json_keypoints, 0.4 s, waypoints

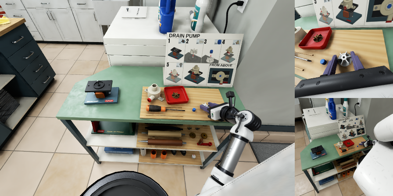R 535 -498 25, 83 -4 -56, -5 -100 -1, 42. Base. Head -24 48. Camera 242 -32 591, 61 -27 -74, -40 -92 0
{"arm": {"points": [435.3, -493.2, 92.0, 536.2, -467.0, 25.1, 532.9, -528.7, 24.5]}, "base": [0.0, 0.0, 0.000], "head": [-0.412, 0.838]}

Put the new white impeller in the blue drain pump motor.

{"arm": {"points": [456.3, -462.9, 129.4, 556.3, -439.0, 62.4, 554.9, -490.8, 61.9]}, "base": [-0.1, -0.1, 0.000]}
